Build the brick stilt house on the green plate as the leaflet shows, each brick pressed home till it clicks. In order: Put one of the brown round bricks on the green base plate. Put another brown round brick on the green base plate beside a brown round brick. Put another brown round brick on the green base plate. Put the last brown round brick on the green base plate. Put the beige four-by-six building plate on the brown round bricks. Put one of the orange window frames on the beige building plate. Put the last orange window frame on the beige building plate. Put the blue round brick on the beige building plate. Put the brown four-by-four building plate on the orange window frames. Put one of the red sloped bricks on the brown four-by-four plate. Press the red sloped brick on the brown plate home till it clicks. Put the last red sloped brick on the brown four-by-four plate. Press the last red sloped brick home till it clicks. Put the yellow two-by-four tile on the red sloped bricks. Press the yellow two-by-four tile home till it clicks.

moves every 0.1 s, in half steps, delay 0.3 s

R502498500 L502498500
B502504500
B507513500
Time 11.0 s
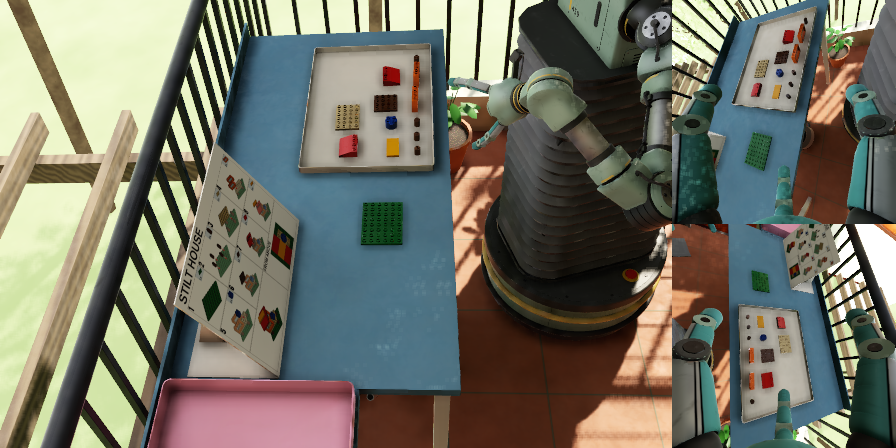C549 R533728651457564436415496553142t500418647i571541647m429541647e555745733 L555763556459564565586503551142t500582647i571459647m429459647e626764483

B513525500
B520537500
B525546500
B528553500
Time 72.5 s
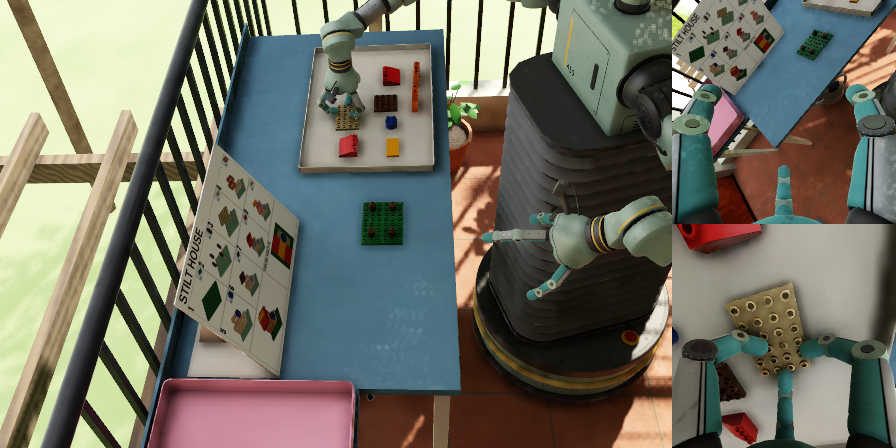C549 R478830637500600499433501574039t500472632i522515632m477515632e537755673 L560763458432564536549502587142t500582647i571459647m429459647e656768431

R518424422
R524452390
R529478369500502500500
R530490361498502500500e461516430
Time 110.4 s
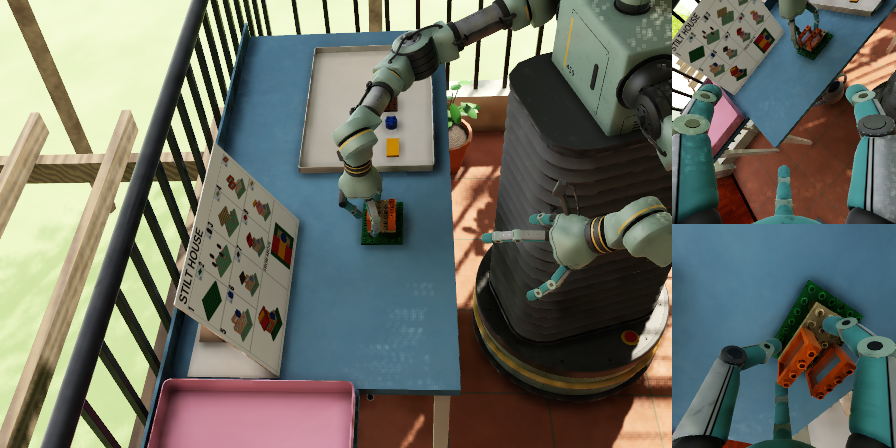C549 R489819534502600500600498492073t500488647i555527647m446528647e524756595 L560763458432564536549502587142t500582647i571459647m429459647e656767431

hold
hold
hold
R502484502
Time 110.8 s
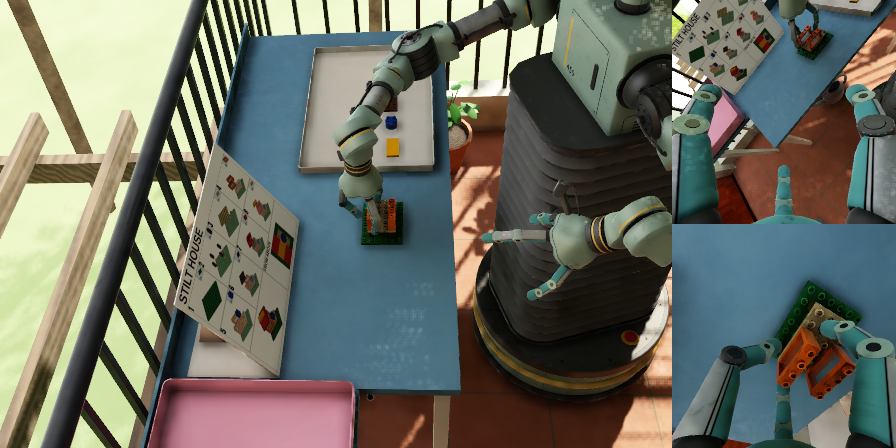C549 R489819534502600500600498492063t500488647i546526647m454526647e524756595 L560763458432564536549502587142t500582647i571459647m429459647e656767431

R502472502
R502456502
R504448503
R504450503
R502458502
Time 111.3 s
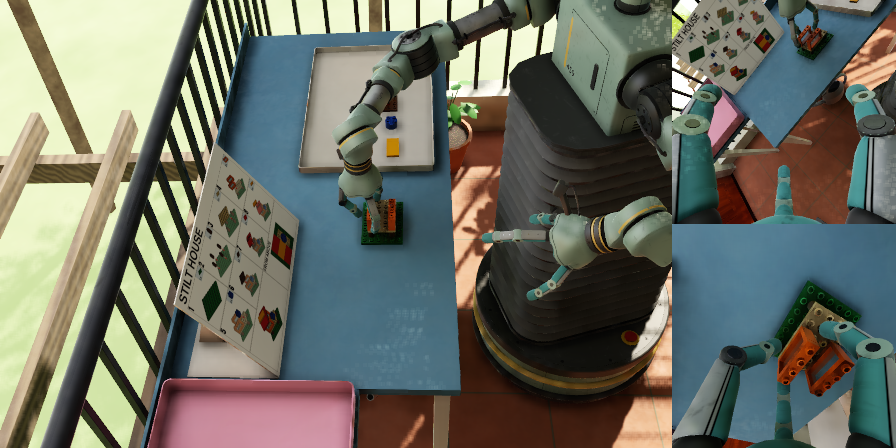C549 R489816534501600500600499492063t500488647i546526647m454526647e523754596 L560763458432564536549502587142t500582647i571459647m429459647e656767431

R502474502
hold
hold
hold
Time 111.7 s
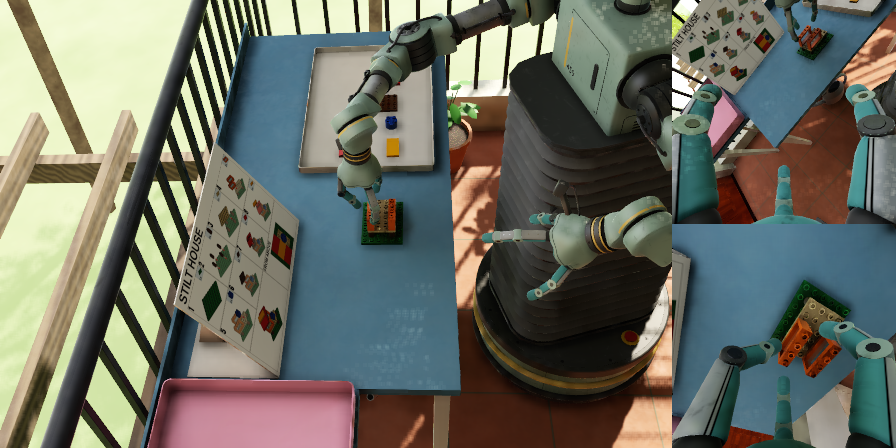C549 R489810534501600500600499492063t500488647i546526647m454526647e522750596 L560763458432564536549502587142t500582647i571459647m429459647e656767431

R506488513t500489500i496498500m504499500
R508480529500502500500t500481494i489494496m510495496
R514480562500508500500t500482488m510495496
R522488594500514500500t500489487i489494492m510494492
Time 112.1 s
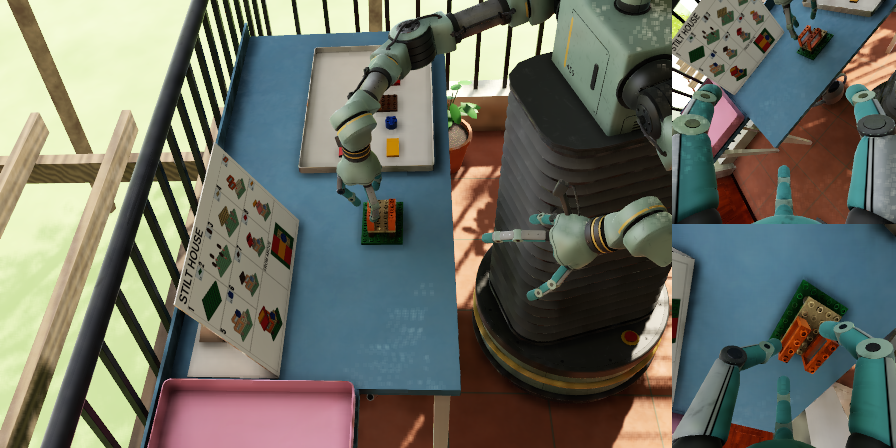C549 R489808535502600500600498492063t500486647i546526647m455526647e522749597 L560763458432564536549502587142t500582647i571459647m429459647e656767431

R527494618500518500500t500497492i488494489m512493489
R531498633500520500500t500503499i490495497m510494497e496522641
R532498637500520500500t500494505i499500497m501499497e504520640
R534498640500520500500t500496502i499499497m502499497e514520641
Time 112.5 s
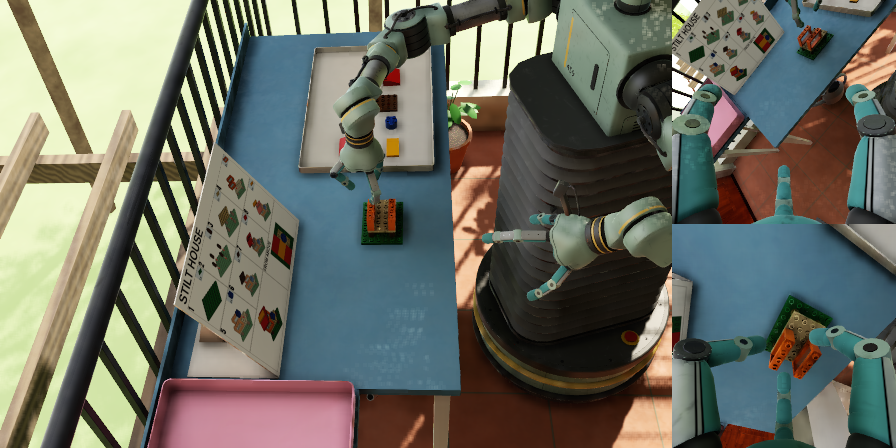C549 R492806547501600500599499486053t500469634i531518639m468518639e519749612 L560763458432564536549502587142t500582647i571459647m429459647e656767431

R532498639500520500500t500497499i500500495m500500495
R532500639500520500500t500502495i498499497m502499497
R532500639500522500500t500504497i498499499m502499499
R534500640500522500500t500511494i488493493m513493493
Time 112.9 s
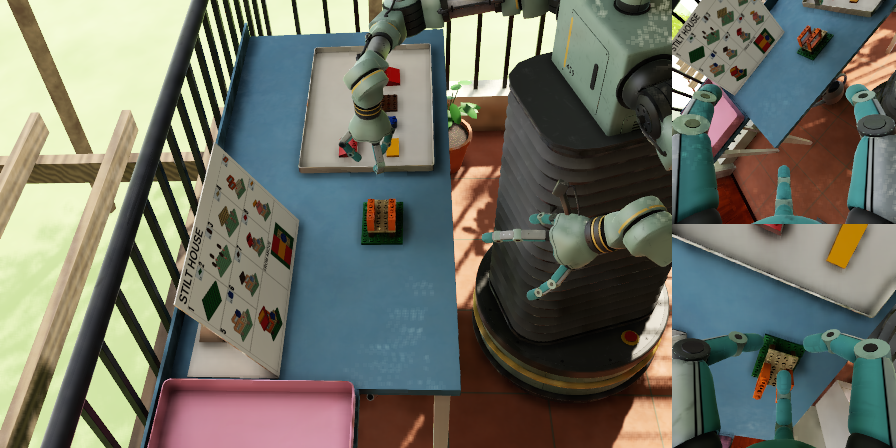C549 R497806570500600500597500474048t500466636i527516634m473516634e521752636 L560763458432564536549502587142t500582647i571459647m429459647e656768431

R532498639500522500500t500501500i500499500m500500499
R532500639500520498500t500501499i496497498m504497498
R530502637500520500500t500496502i506503503m494503503
R531506631500520500500
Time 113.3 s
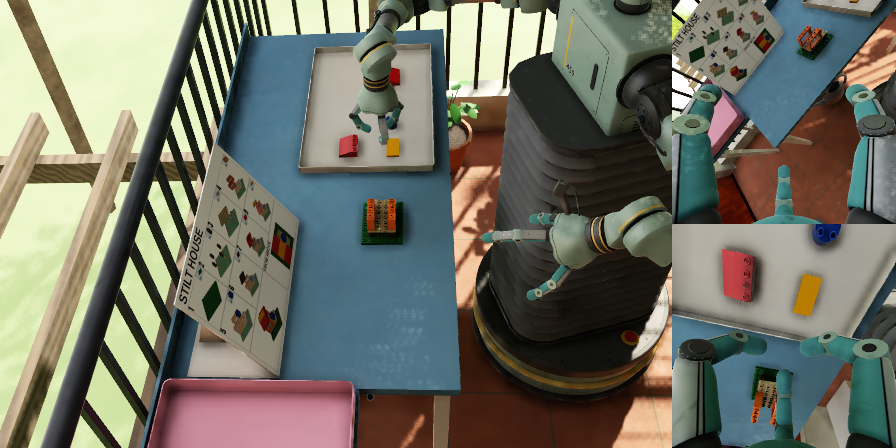C549 R502806593500600499593500462032t500474631i520512630m480512630e528753658 L560763458432564536549502587142t500582647i571459647m429459647e656768431

R526520612502518500500i504503502
R521536587502514500500
R515552556
R510560534500504500500
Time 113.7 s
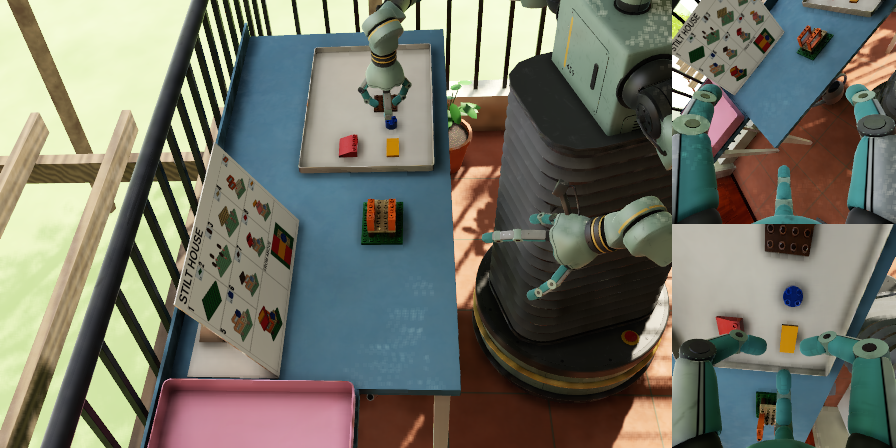C549 R507807614500600499588500452042t500470633i525514632m475514632e540753677 L560763458432564536549502587142t500582647i571459647m429459647e656768431

R506558517
R503548506
R502532502
R502518500
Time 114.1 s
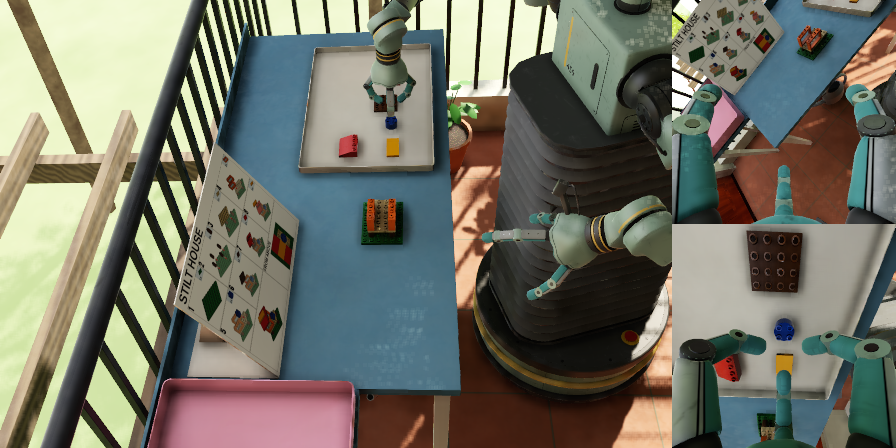C549 R508815621500600500586500449043t500470633i526515633m474514633e545755681 L560763458432564536549502587142t500582647i571459647m429459647e656768431

hold
R500502502
hold
hold
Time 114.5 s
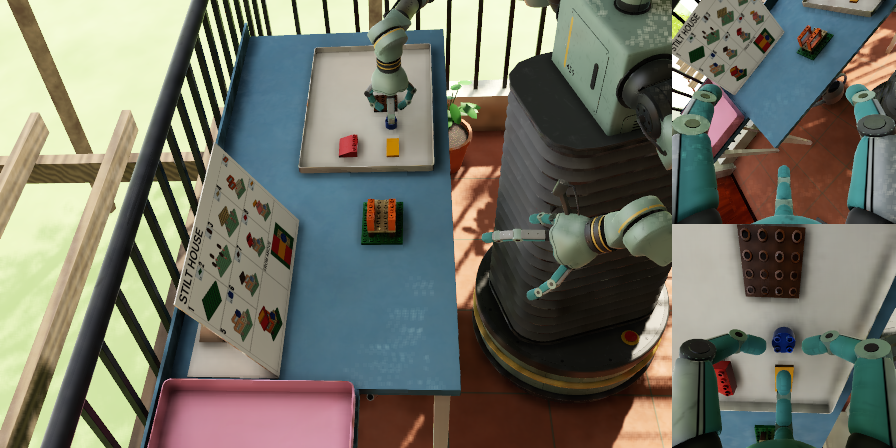C549 R508821622500600500586500449043t500470633i526515633m474515633e546758682 L560763458432564536549502587142t500582647i571459647m429459647e656768431

R502498500
hold
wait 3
R502498500
hold
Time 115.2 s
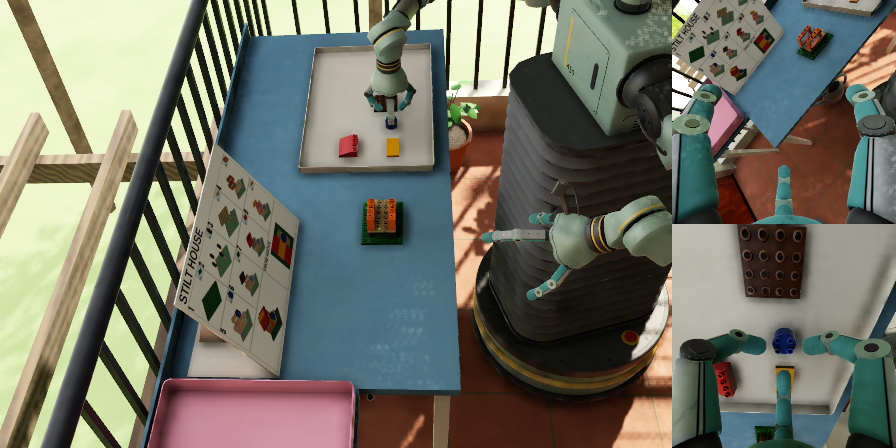C549 R508821622500600500586500449043t500470633i526515633m474515633e546759682 L560763458432564536549502587142t500582647i571459647m429459647e656768431

hold
R502508498500502500500
R502518498500504500500
R502526498
R502528500
R500526500
R500522502
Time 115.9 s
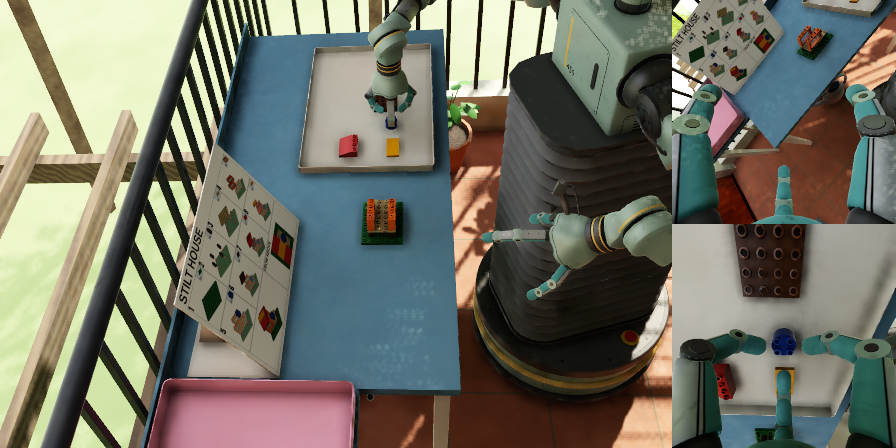C549 R508824621500600500585500448044t500470633i526515633m474515633e546760681 L560763458432564536549502587142t500582647i571459647m429459647e656768431

R502516500
hold
R502502500
hold
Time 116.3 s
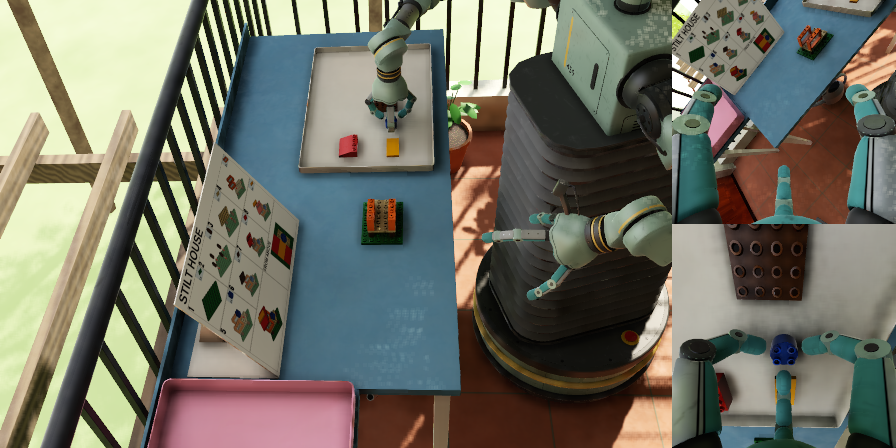C549 R508828621500600500585500447044t500470633i526515633m474515633e546762680 L560763458432564536549502587142t500582647i571459647m429459647e656768431

hold
Rt500502500i496497500m504498500
hold
Rt500505500i496497500m504498500
Rt500506500i495498500m504498500
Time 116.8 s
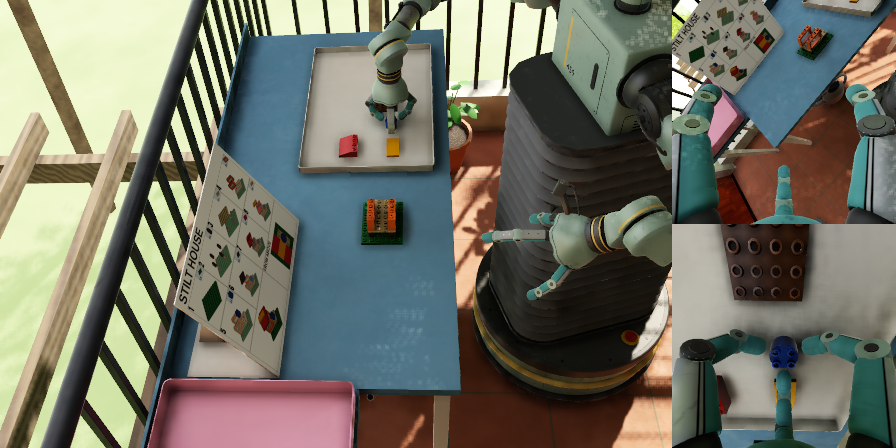C549 R508829621500600500585500447043t500470633i526515633m474514633e546762680 L560763458432564536549502587142t500582647i571459647m429459647e656768431

Ri495498500m504498500
Rt500503500i495498500m504498500
Rt500498500i500499500m504497500
Rt500501498i496497497m503498498
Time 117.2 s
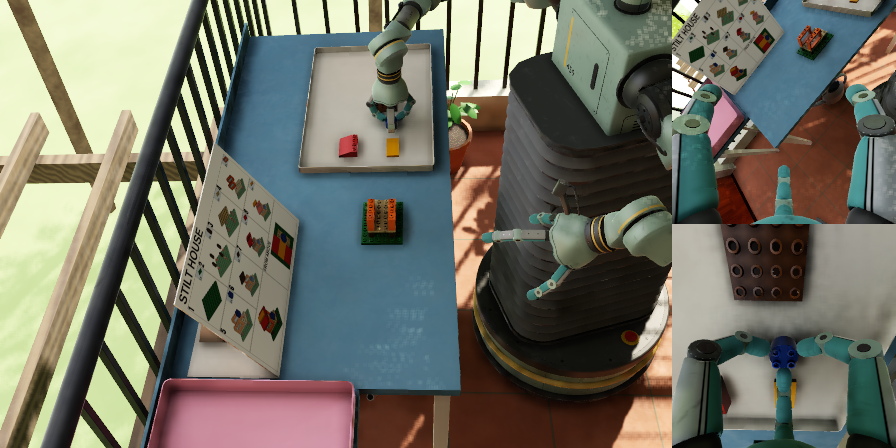C549 R508829621500600500585500447031t500476633i520512633m480512633e546762680 L560763458432564536549502587142t500582647i571459647m429459647e656768431

Rt500507496i490494493m510495494
Rt500510494i486493491m512494491
Rt500509495i488494492m511494492
Rt500508496i488493493m511494493
hold
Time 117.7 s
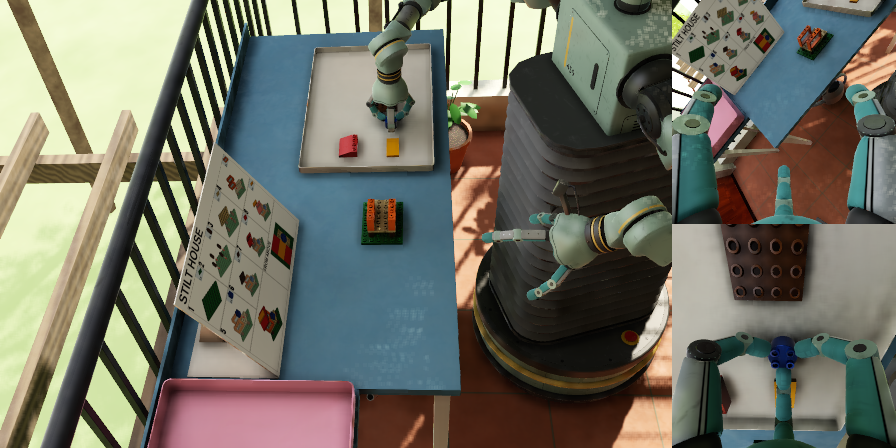C549 R508829621500600500585500447028t500476632i518510632m482510632e546762680 L560763458432564536549502587142t500582647i571459647m429459647e656768431

hold
R502478502
R502456502
R500422500
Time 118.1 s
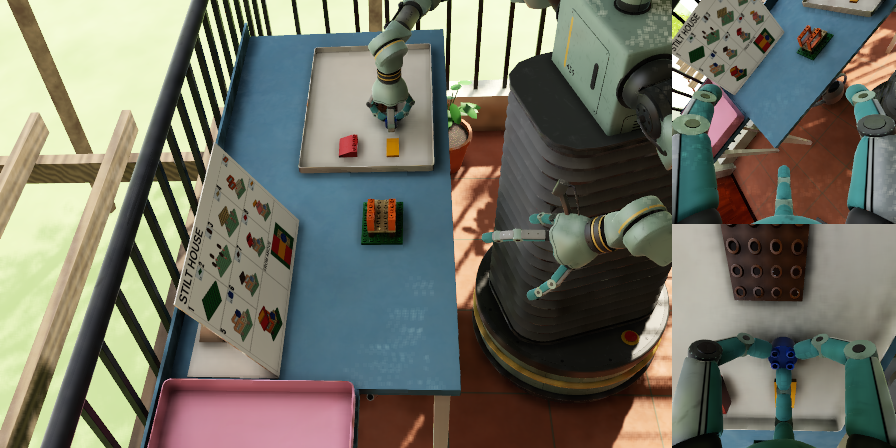C549 R508829621500600500585500447026t500478632i518510632m482510632e546762680 L560763458432564536549502587142t500582647i571459647m429459647e656768431

R501402492
R497398463
R495410429
R489440396500500498500
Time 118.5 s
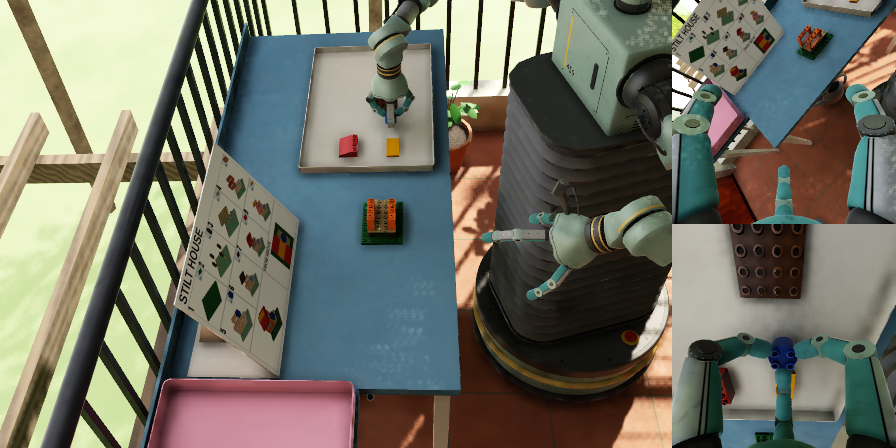C549 R508823621500600500585500447026t500477632i518510632m482510632e546760681 L560763458432564536549502587142t500582647i571459647m429459647e656768431

R488466375
R485484365
R488492361500502500500
R488492361
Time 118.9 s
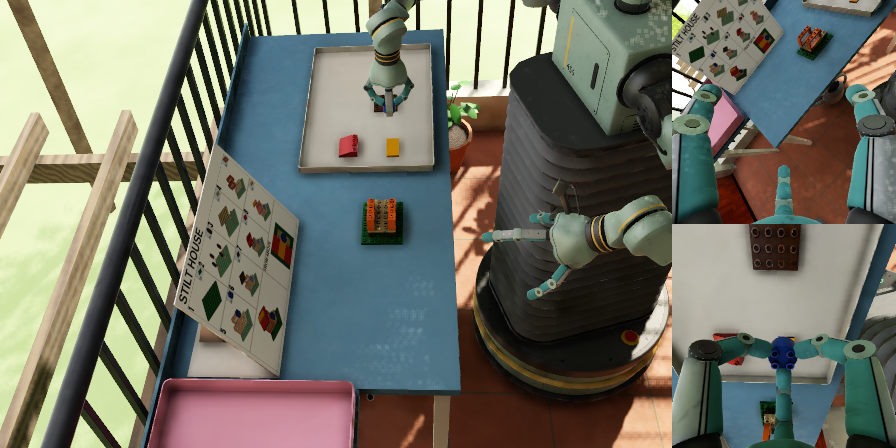C549 R507808609500600500585500447026t500477632i518510632m482510632e536754671 L560763458432564536549502587142t500582647i571459647m429459647e656768431

R488494361
R486492361
R486494361
R486494363
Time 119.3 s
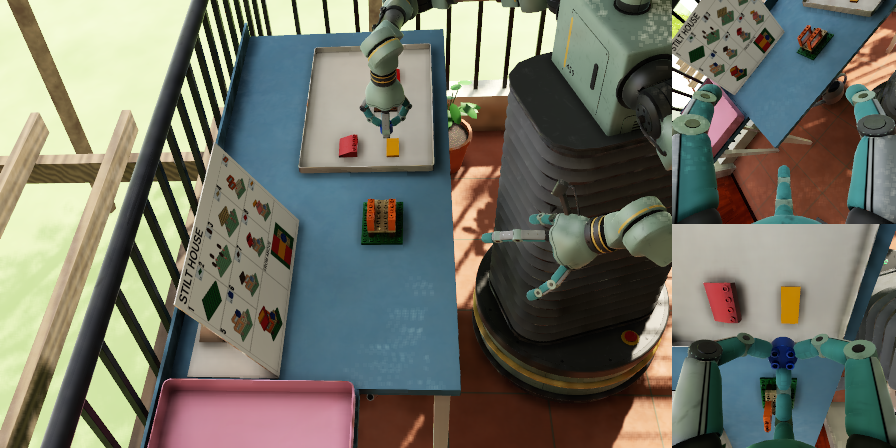C549 R505807589501600500585500447026t500477632i518510632m482510632e527755655 L560763458432564536549502587142t500582647i571459647m429459647e656768431

R487494365500502502500
R490496378
R492500394
R495514431
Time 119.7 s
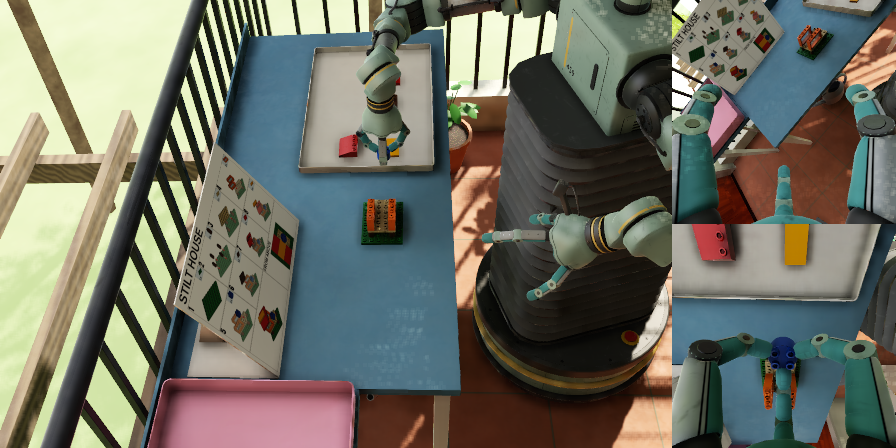C549 R502806563501600500585500447026t500477632i518510632m482510632e520754627 L560763458432564536549502587142t500582647i571459647m429459647e656768431

R497526463
R500524488
R500514498498500500500
hold
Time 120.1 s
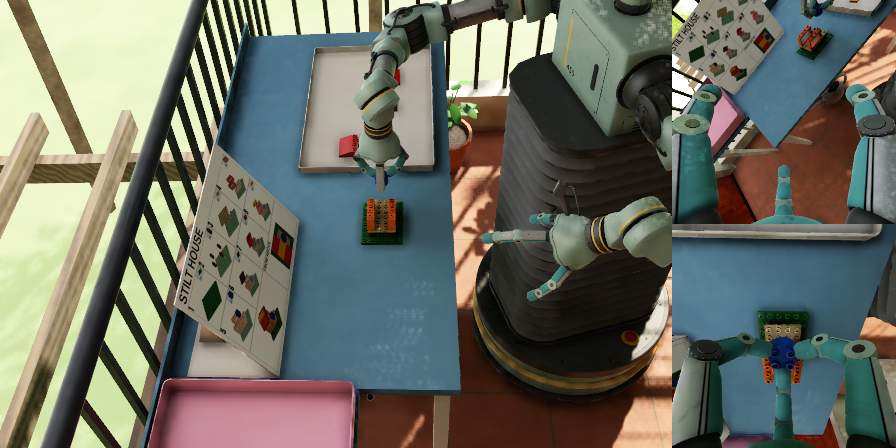C549 R500806547500600501584500446026t500477632i518510632m482510632e520754614 L560763458432564536549502587142t500582647i571459647m429459647e656768431

hold
hold
hold
hold
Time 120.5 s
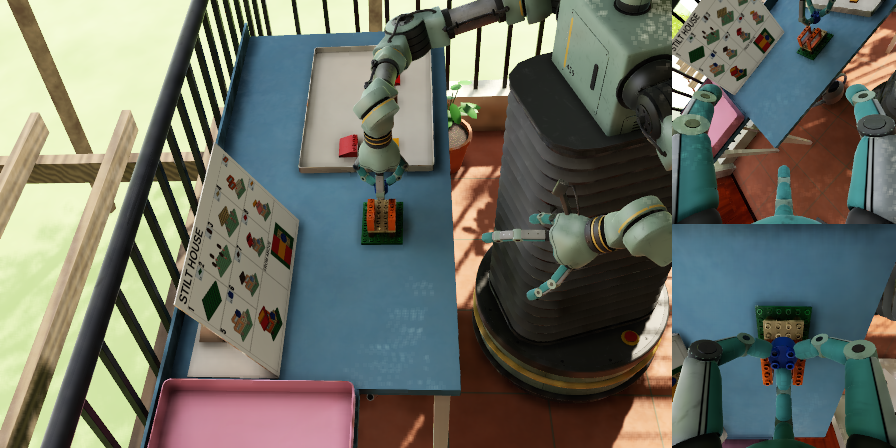C549 R500810545500600500584500446026t500477632i518510632m482510632e521756613 L560763458432564536549502587142t500582647i571459647m429459647e656768431

hold
Ri489492493
hold
hold
R501496504
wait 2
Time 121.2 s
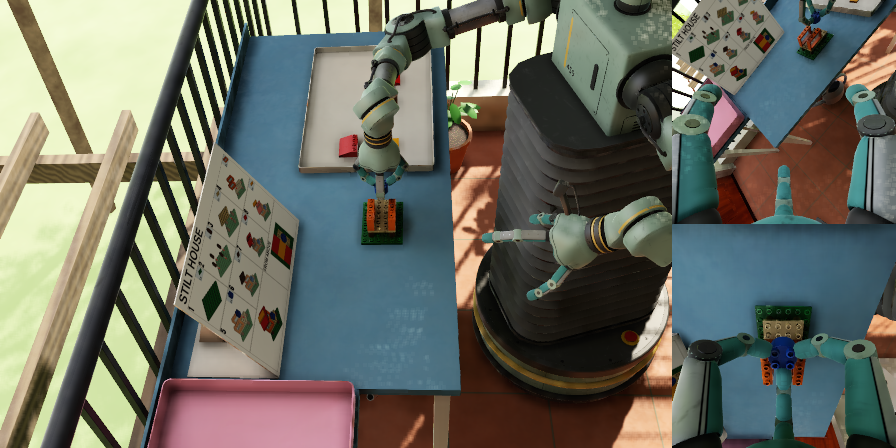C549 R500810545500600500584500446026t500477632i518510632m482510631e521756613 L560763458432564536549502587142t500582647i571459647m429459647e656768431

hold
Rm510493494
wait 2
R502510500502502502500
R502524500501502504500e501502494
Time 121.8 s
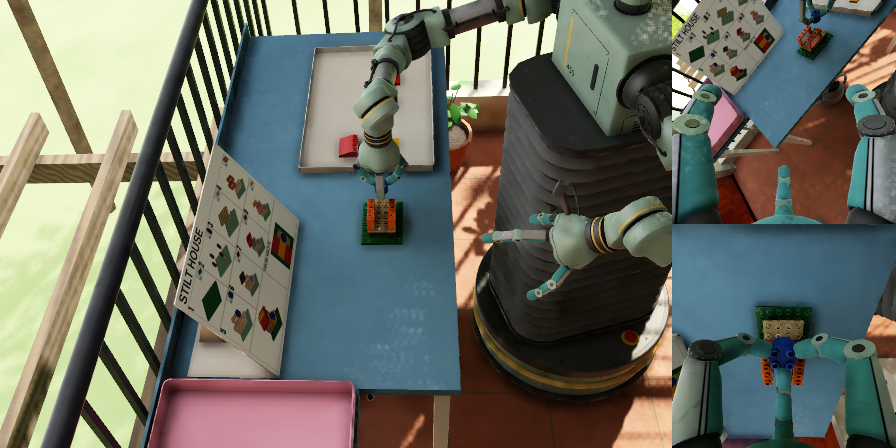C549 R500810546500600500584500446026t500477632i518510632m482510632e521756613 L560763458432564536549502587142t500582647i571459647m429459647e656768431

R504540501501502504500e501502494
R502544500e503510494
R502542502500500502500
R502538502
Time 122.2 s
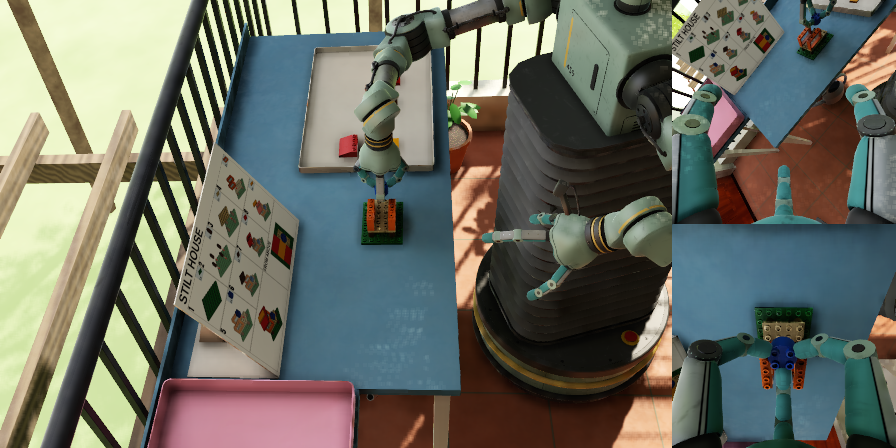C549 R500813545499600501584501445026t500477632i518510632m482509632e521756612 L560763458432564536549502587142t500582647i571459647m429459647e656768431

R502528502
R502518502
R502508502
hold
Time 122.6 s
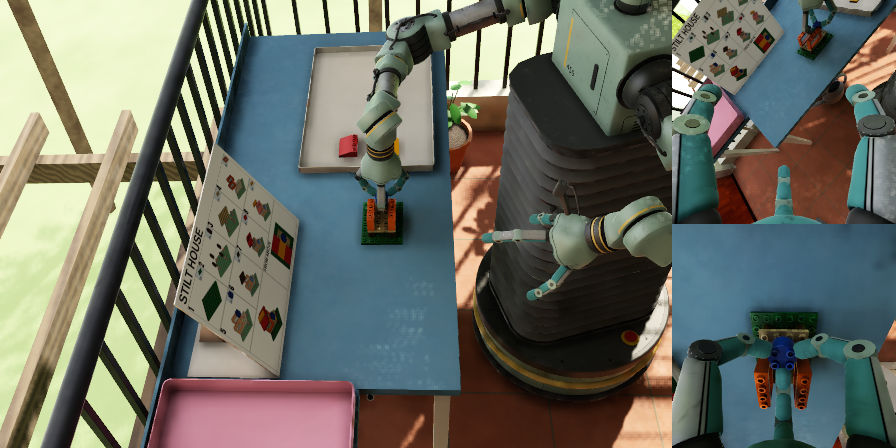C549 R500820545498600501584502445026t500477632i518510632m482509632e521758612 L560763458432564536549502587142t500582647i571459647m429459647e656768431

hold
R502504502
R502508502t500509495i488492492m511493493
R502510502t500510494i486491490m512492491
R502514502t500511494i485490489m514491490
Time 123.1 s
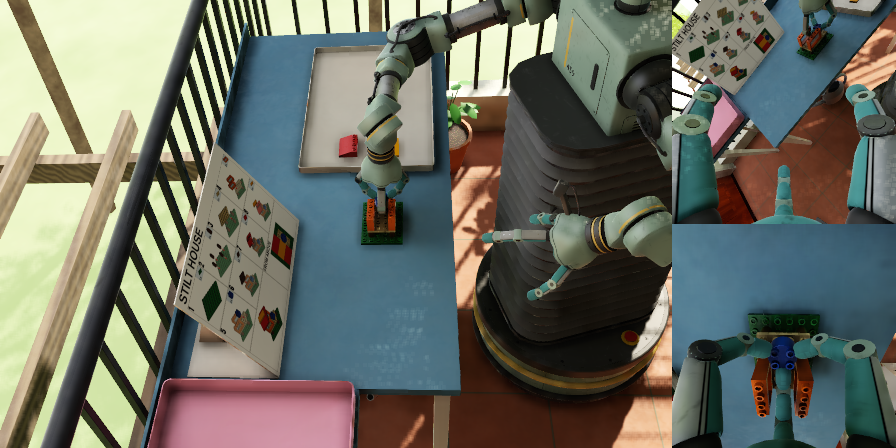C549 R500821545498600501584502445026t500477632i518510632m482509632e522760612 L560763458432564536549502587142t500582647i571459647m429459647e656768431

R502516502t500512494i484490489m515491490
R502518502
R502514502
hold
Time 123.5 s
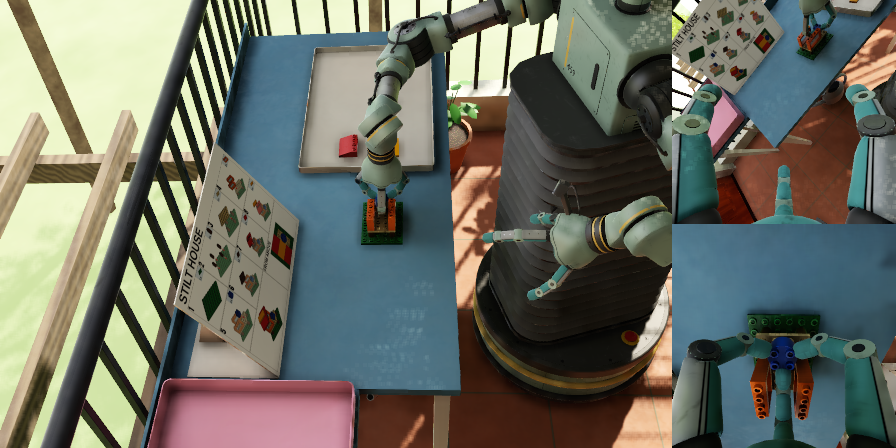C549 R500822545498600501584502445026t500477632i518509631m482509631e522760612 L560763458432564536549502587142t500582647i571459647m429459647e656768431

R502506502
R502500502
R502498502
hold
hold
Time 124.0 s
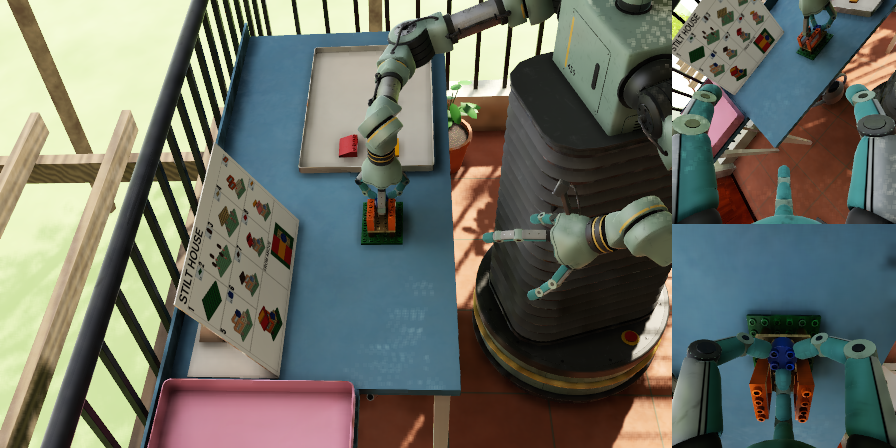C549 R500822545498600501584502445026t500477632i518509631m482509631e522761612 L560763458432564536549502587142t500582647i571459647m429459647e656767431

Rt500509495i488493492m511493493
Rt500503499i495497498m504497498
Rt500499500i501500500m499500500
Rt500498500i502501500m498501500
Rt500497500i503502500m497502500
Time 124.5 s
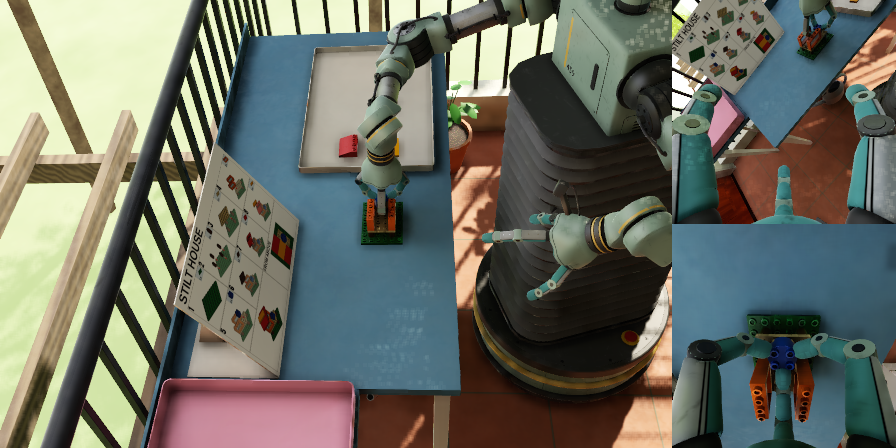C549 R500822545498600501584502445028t500476632i518509632m482509631e522760612 L560763458432564536549502587142t500582647i571459647m429459647e656767431

Rt500496500i503502500m497502500
Rt500492501i508505501m492505501
R502496502t500495501i506505501
Rt500497500
Ri502502500
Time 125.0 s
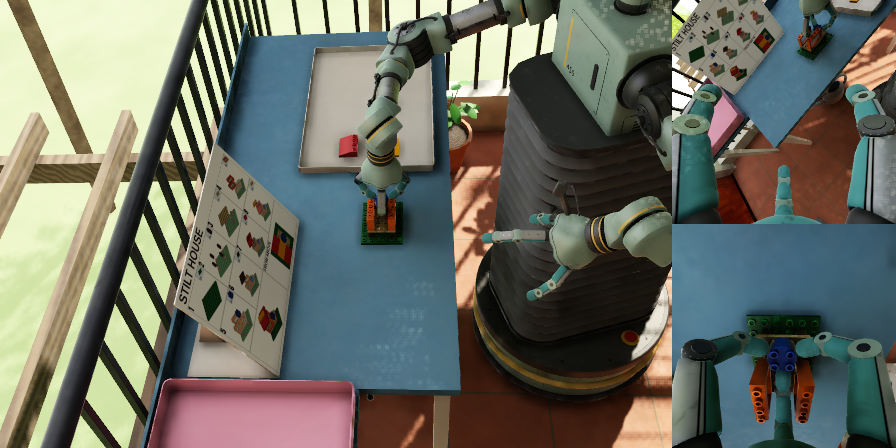C549 R500823545498600501584502445035t500473632i521511632m479511631e522761612 L560763458432564536549502587142t500582647i571459647m429459647e656768431

hold
Rm500501500
R502494502
R502478502
R501458504
R502430512
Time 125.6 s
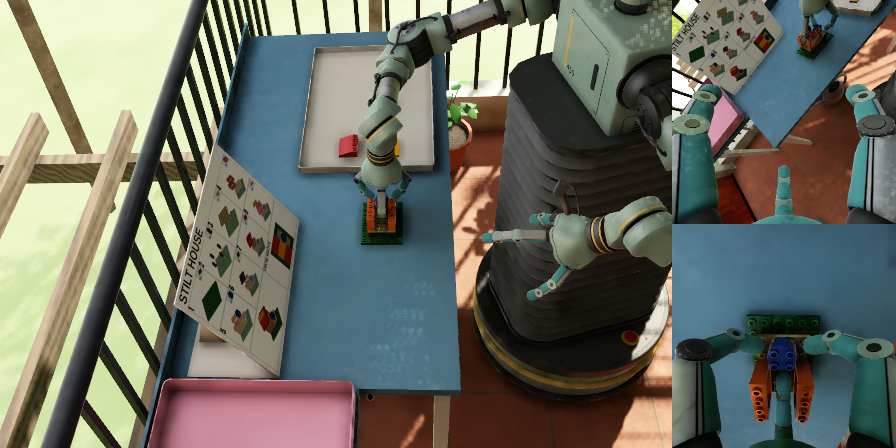C549 R500822545498600501584502445047t500468632i527516633m473515632e522761612 L560763458432564536549502587142t500582647i571459647m429459647e656768431

R502412529
R504420565500496500500
R505442600500492500500
R506470626500488498500
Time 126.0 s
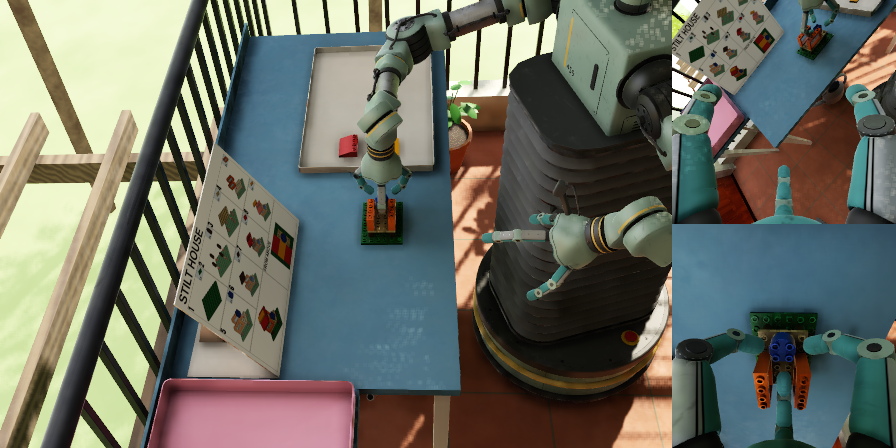C549 R500817546498600501584502445047t500468632i527516633m473516632e521757613 L560763458432564536549502587142t500582647i571459647m429459647e656768431

R506486636500488498500
R508494638500488498500
R508498638500488498500
R508498638500488498500
